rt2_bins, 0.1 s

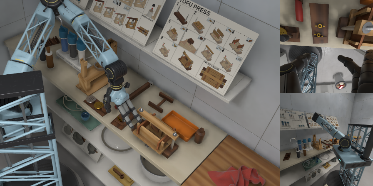R -2 -492 129, -14 -3 -99, -82 -56 13, 86, tips 0 -62 176, 30 122 160, 0 47 178, -30 121 160. Camera -1097 -153 1422, 66 -27 -70, -30 -95 9

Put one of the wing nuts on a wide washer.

0 131 136 116 125 129 118 139 128 130 128 128 128 128 128 128 128 128 128 128
